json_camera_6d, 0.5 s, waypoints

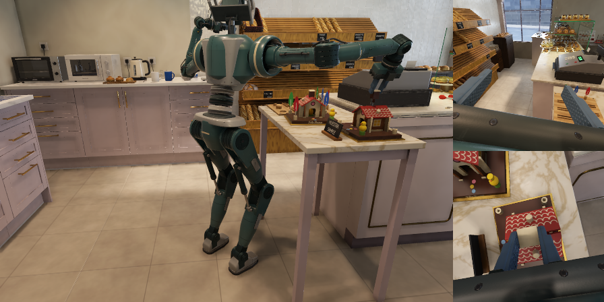R 641 -261 1233, -5 66 75, 99 -5 11, 29. L 31 -787 1828, 94 -1 35, 30 53 -79, 110. Base. Camera 1226, -1 -94 -34
{"right": {"position": [0.641, -0.261, 1.233], "rotation": [-0.110, -0.748, 0.655, 0.993, -0.049, 0.112], "gripper": 0.029}, "left": {"position": [0.031, -0.787, 1.828], "rotation": [0.182, -0.845, -0.503, 0.301, 0.534, -0.790], "gripper": 0.110}, "base": [0.000, 0.000, 0.000]}

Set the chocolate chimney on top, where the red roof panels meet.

{"right": {"position": [0.642, -0.240, 1.239], "rotation": [-0.111, -0.747, 0.656, 0.993, -0.049, 0.111], "gripper": 0.027}, "left": {"position": [0.031, -0.787, 1.828], "rotation": [0.182, -0.845, -0.503, 0.301, 0.534, -0.790], "gripper": 0.110}, "base": [0.000, 0.000, 0.000]}
